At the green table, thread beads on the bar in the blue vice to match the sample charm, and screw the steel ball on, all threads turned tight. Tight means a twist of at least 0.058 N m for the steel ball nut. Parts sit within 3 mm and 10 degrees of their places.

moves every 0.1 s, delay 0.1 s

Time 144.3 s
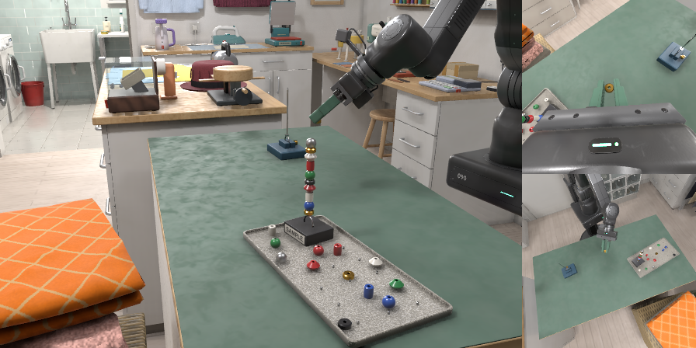C519 R528557505433570526536500593016e619446515

R497491556500514500500
R497491556501513500500
R497490556501513500500
R497490555500513500500
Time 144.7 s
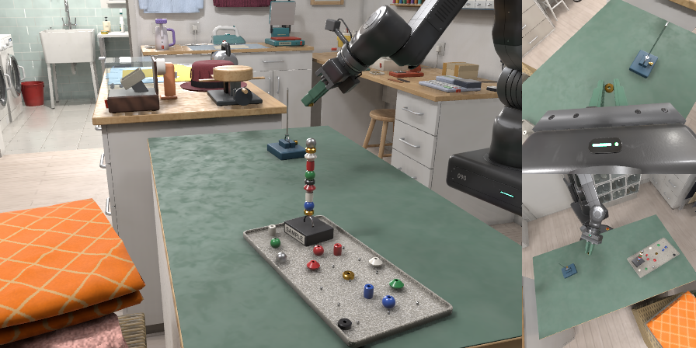C519 R526553533441569541556500583016e619445522

R497491555500513500500
R497491555501513500500
R497491554501513500500
R497492548501512500500
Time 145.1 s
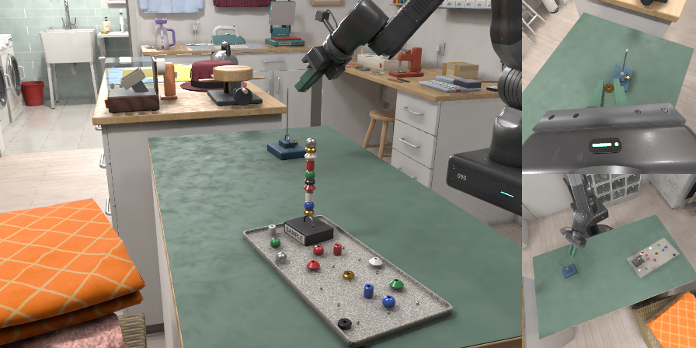C519 R524549557450570551571500570016e619445529

R496494540501509501500
R495497528500506501500
R495500518500503500500
R495500509
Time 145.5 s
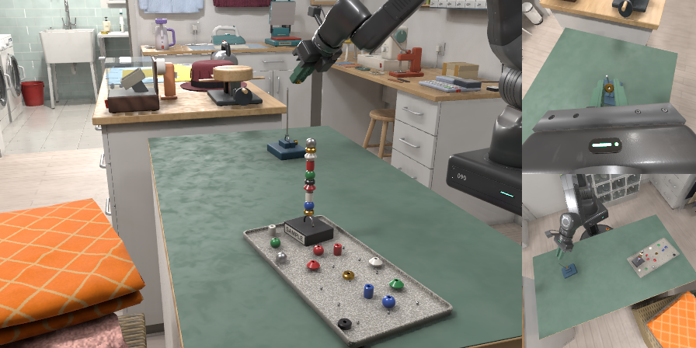C519 R522548573456570557579500561016e615446534

R497500504
hold
hold
hold
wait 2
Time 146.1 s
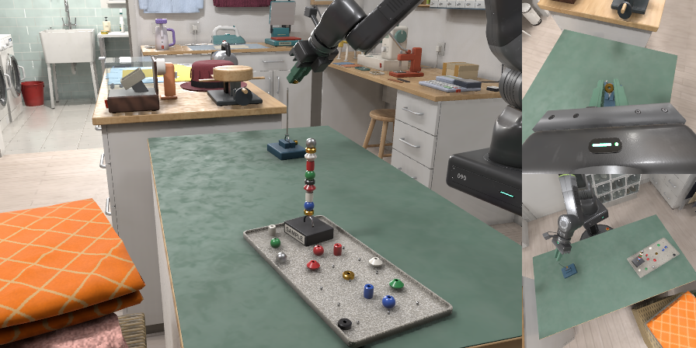C519 R521548575456569557579500561016e614446535

R501500498
hold
R502499499
hold
hold
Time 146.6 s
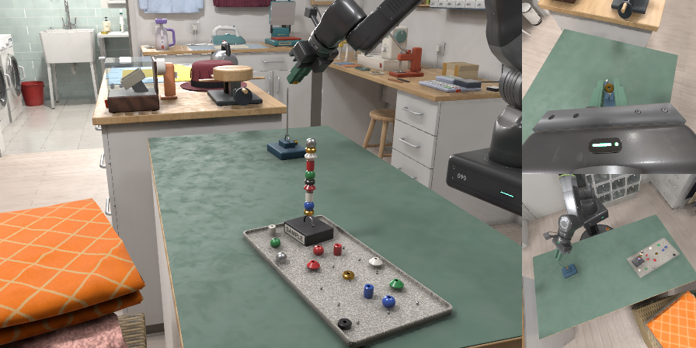C519 R521548574456569557579500561016e614446535

R496500503
R492501507
R491503509
R492504508
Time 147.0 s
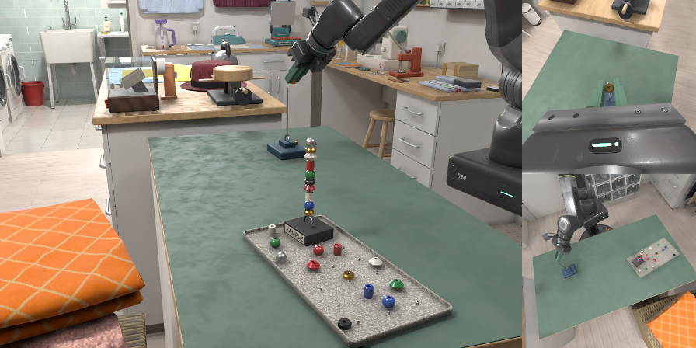C519 R519548576456569557579500561016e612447535

R495505505
R499506501
R501507499
R501509499
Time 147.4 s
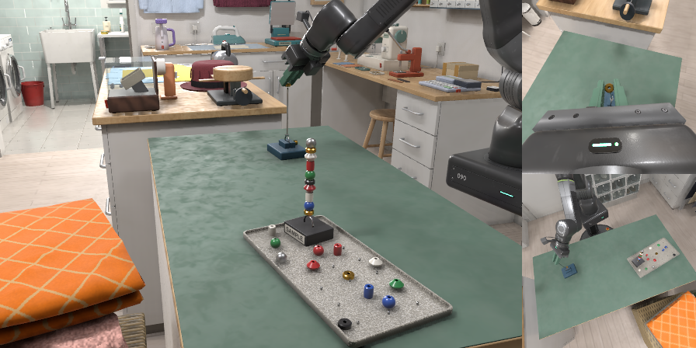C519 R516551578456569557579500561016e608449537

R501516500
R501523500
R501530500
R501534500
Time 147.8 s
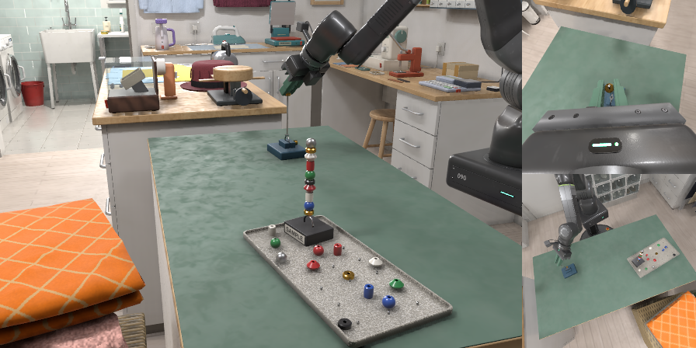C519 R516558578456569557579500561016e604451538

R501536499
R501535500
R501531500
R501526499
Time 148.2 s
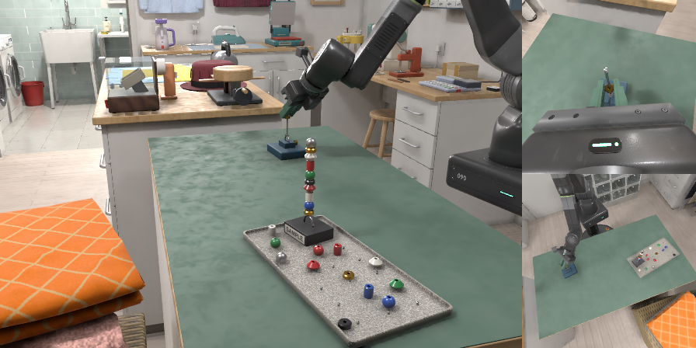C519 R516574578457569558580500561016e593458541

R501518499
R501511500500500500514
R501505500
hold
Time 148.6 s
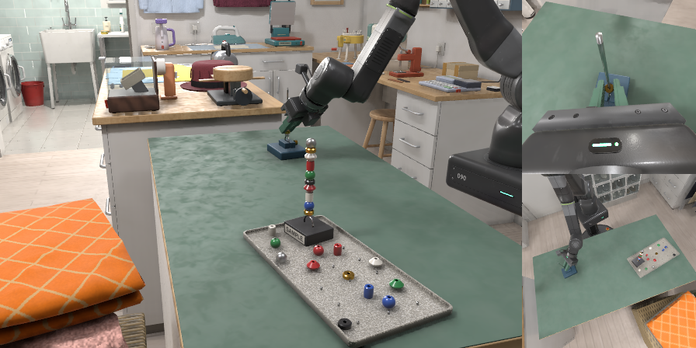C519 R516583578457569557579500561016e587463543

hold
hold
hold
R505497495
R509495490
